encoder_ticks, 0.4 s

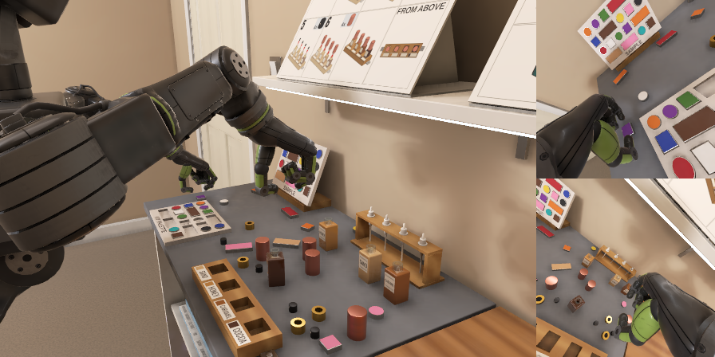R joints 144 78 -124 127 -97 74 -131, 410 -308 213, 0 1 -100, 100 2 1, 18, tips 17 24 106, 17 70 108, 6 43 74, -10 40 66, -21 39 60. L joints 100 77 -117 132 45 -57 69, 409 285 29, 0 -1 -100, -100 2 0, 18, tips 17 -24 106, 17 -70 108, 6 -43 73, -10 -40 64, -21 -38 58. Torso joints 315. Base. Camera 127 -876 448, 38 87 -31, 91 -42 -4
3688,2937,639,3495,941,2885,552,18,17,24,106,17,70,108,6,43,74,-10,40,66,-21,39,60,3187,2927,718,3548,2560,1397,2829,18,17,-24,106,17,-70,108,6,-43,73,-10,-40,64,-21,-38,58,315,0,0,2048

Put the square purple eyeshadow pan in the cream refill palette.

3688,2937,639,3496,941,2885,552,18,17,24,106,17,70,107,6,43,74,-10,40,66,-22,40,59,3166,2936,713,3521,2545,1430,2814,18,17,-24,106,17,-70,108,6,-44,73,-10,-40,66,-21,-39,59,315,0,0,2048
